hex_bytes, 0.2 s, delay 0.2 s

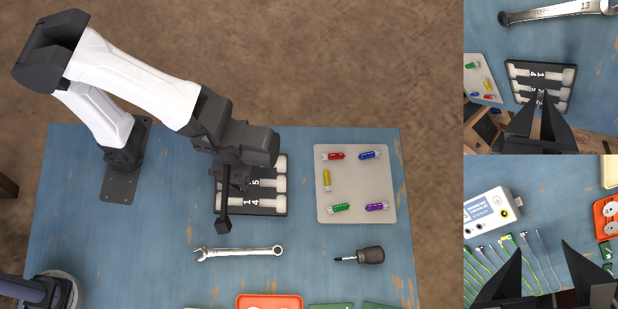R 13 875 -245, -2 100 1, 17 0 99, 75. L 12 938 313, 27 96 11, -94 23 26, 13. Camera 989, -1 93 38, 100 1 0

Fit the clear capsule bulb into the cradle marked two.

80080080080080080000081A88E7CC7F0874B71D8A
